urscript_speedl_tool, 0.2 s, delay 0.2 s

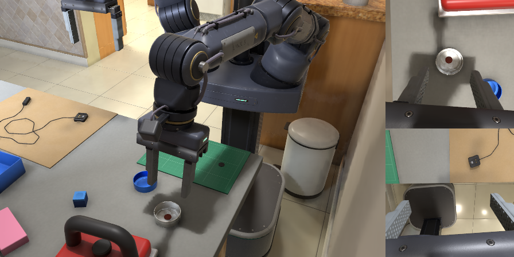R -220 284 757, 0 100 0, -93 0 37, 110. L -40 425 441, -9 99 -14, -90 -2 44, 57. Camera 1356, 0 57 82, 100 0 0

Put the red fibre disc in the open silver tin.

speedl(in_tool([-0.002, -0.001, -0.001, 0.00, 0.00, 0.00]), a=5) # right
rq_move(0) # right
speedl(in_tool([-0.029, -0.003, -0.032, 0.00, 0.00, 0.00]), a=5) # left
rq_move(116) # left
